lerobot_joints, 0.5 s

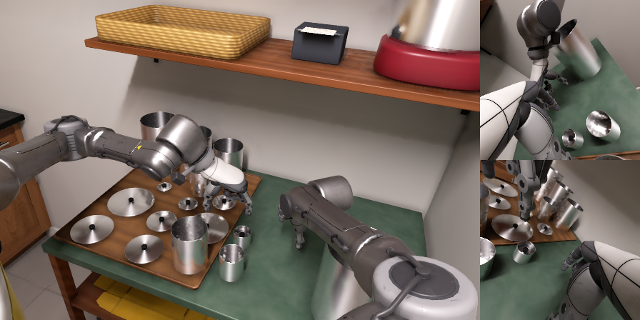R joints 86 33 -89 84 90 -35 4, 717 57 104, 1 3 -100, 43 90 3, 57, tips 10 1 134, 16 101 135, 7 47 80, -11 43 71. L joints 54 59 -49 132 54 -75 36, 584 153 181, 9 10 -99, -75 67 0, 57, tips 10 0 134, 17 -101 136, 7 -47 80, -11 -44 71. Torso joints 748. Base. Camera 153 -344 733, 58 62 -52, 75 -66 5
{"right_j1.pos": 86.2, "right_j2.pos": 33.1, "right_j3.pos": -88.8, "right_j4.pos": 84.3, "right_j5.pos": 90.3, "right_j6.pos": -35.1, "right_j7.pos": 4.3, "right_grip.pos": 55, "right_thumb_x.pos": 10.5, "right_thumb_y.pos": 0.7, "right_thumb_z.pos": 133.6, "right_index_x.pos": 16.5, "right_index_y.pos": 101.3, "right_index_z.pos": 135.0, "right_middle_x.pos": 6.6, "right_middle_y.pos": 46.8, "right_middle_z.pos": 80.4, "right_ring_x.pos": -10.5, "right_ring_y.pos": 43.3, "right_ring_z.pos": 71.2, "left_j1.pos": 53.7, "left_j2.pos": 59.0, "left_j3.pos": -49.2, "left_j4.pos": 132.0, "left_j5.pos": 54.3, "left_j6.pos": -75.3, "left_j7.pos": 35.6, "left_grip.pos": 55, "left_thumb_x.pos": 10.3, "left_thumb_y.pos": -0.2, "left_thumb_z.pos": 134.2, "left_index_x.pos": 16.5, "left_index_y.pos": -101.0, "left_index_z.pos": 135.8, "left_middle_x.pos": 6.9, "left_middle_y.pos": -46.8, "left_middle_z.pos": 80.2, "left_ring_x.pos": -10.7, "left_ring_y.pos": -43.6, "left_ring_z.pos": 70.8, "t1.pos": 748.4, "forward.pos": 0.0, "left.pos": 0.0, "turn_left.pos": 0.0}

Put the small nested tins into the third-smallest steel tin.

{"right_j1.pos": 81.4, "right_j2.pos": 27.9, "right_j3.pos": -77.3, "right_j4.pos": 73.7, "right_j5.pos": 107.8, "right_j6.pos": -47.7, "right_j7.pos": -33.5, "right_grip.pos": 56, "right_thumb_x.pos": 10.4, "right_thumb_y.pos": -0.2, "right_thumb_z.pos": 133.9, "right_index_x.pos": 16.5, "right_index_y.pos": 101.5, "right_index_z.pos": 135.0, "right_middle_x.pos": 6.6, "right_middle_y.pos": 46.8, "right_middle_z.pos": 80.5, "right_ring_x.pos": -10.5, "right_ring_y.pos": 43.3, "right_ring_z.pos": 71.8, "left_j1.pos": 51.2, "left_j2.pos": 67.9, "left_j3.pos": -42.4, "left_j4.pos": 118.3, "left_j5.pos": 86.8, "left_j6.pos": -60.2, "left_j7.pos": -5.7, "left_grip.pos": 55, "left_thumb_x.pos": 10.8, "left_thumb_y.pos": -0.2, "left_thumb_z.pos": 134.3, "left_index_x.pos": 16.6, "left_index_y.pos": -101.1, "left_index_z.pos": 135.8, "left_middle_x.pos": 6.9, "left_middle_y.pos": -46.8, "left_middle_z.pos": 80.3, "left_ring_x.pos": -10.7, "left_ring_y.pos": -43.6, "left_ring_z.pos": 70.9, "t1.pos": 748.5, "forward.pos": 0.0, "left.pos": 0.0, "turn_left.pos": 0.0}
